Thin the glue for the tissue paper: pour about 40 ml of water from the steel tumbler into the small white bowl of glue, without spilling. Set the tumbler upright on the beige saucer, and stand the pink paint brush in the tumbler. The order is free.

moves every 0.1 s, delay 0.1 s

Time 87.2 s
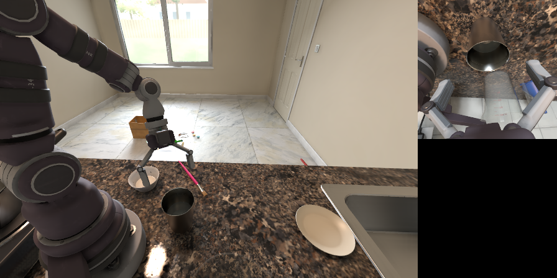C533 R478566314519593468586500551092e448493300

R500501500
R501504498498500498500
R502508497494500497500
R504516494489500494500
R505523492485500491500
R507531489481500488500
R507535488478500487500
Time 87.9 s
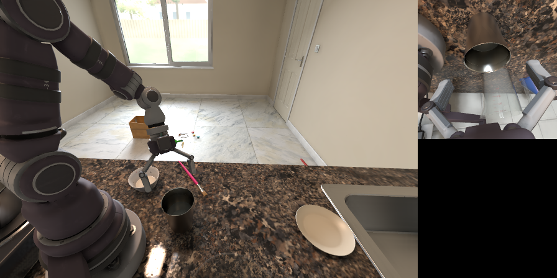C533 R479571312524588459586500551092e451495306

R507537487479500487500
R507536488481499489500
R506532489486499492500
R505526491490499494500
R504518494
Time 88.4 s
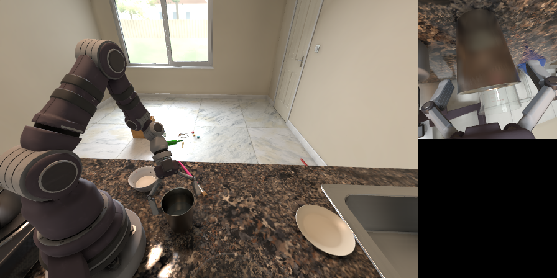C533 R482585307537568437586500551092e455510326

R502512496498500498460
R501507498499500500460
R500503499500500500460
R500501500500500500460
R500500500500500500460
